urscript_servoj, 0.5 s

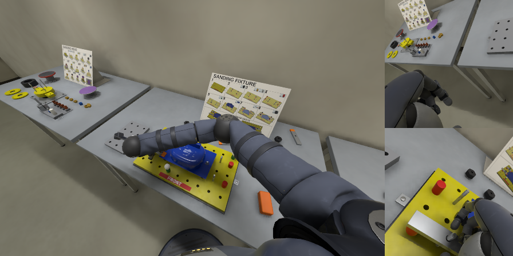R joints 74 -1 -97 83 42 -101 127, 524 64 50, 5 6 -100, 77 -64 0, 22, tips 16 21 106, 17 73 108, 6 43 73, -10 40 62, -22 39 57. L joints 86 111 -65 125 91 -72 21, 361 469 302, 0 0 -100, -100 -9 0, 20, tips 15 -23 124, 15 -71 125, 6 -43 74, -10 -40 66, -21 -39 60. Torso joints 738. Base. Head -14 46. Camera 128 -19 601, 67 -16 -72, -24 -97 0
servoj([1.2848, -0.0243, -1.6909, 1.4440, 0.7378, -1.7575, 2.2114]) # right
rq_move(196) # right
set_thumb([0.016, 0.021, 0.106]) # right
set_index([0.017, 0.073, 0.108]) # right
set_middle([0.006, 0.043, 0.073]) # right
set_ring([-0.010, 0.040, 0.062]) # right
set_little([-0.022, 0.039, 0.057]) # right
servoj([1.5090, 1.9438, -1.1325, 2.1858, 1.5874, -1.2650, 0.3742]) # left
rq_move(203) # left
set_thumb([0.015, -0.023, 0.124]) # left
set_index([0.015, -0.071, 0.125]) # left
set_middle([0.006, -0.043, 0.074]) # left
set_ring([-0.010, -0.040, 0.066]) # left
set_little([-0.021, -0.039, 0.060]) # left
set_torso([0.738])
set_base([0.000, 0.000, 0.0000])
set_head([-0.2394, 0.8042])

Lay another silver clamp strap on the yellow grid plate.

servoj([1.3099, -0.0174, -1.6613, 1.4719, 0.7561, -1.7924, 2.2006]) # right
rq_move(193) # right
set_thumb([0.016, 0.020, 0.106]) # right
set_middle([0.006, 0.044, 0.074]) # right
set_ring([-0.010, 0.040, 0.065]) # right
set_little([-0.021, 0.039, 0.059]) # right
servoj([1.5092, 1.9447, -1.1325, 2.1865, 1.5876, -1.2648, 0.3742]) # left
set_middle([0.006, -0.044, 0.074]) # left
set_base([0.000, 0.000, -0.0001])
set_head([-0.2371, 0.8052])
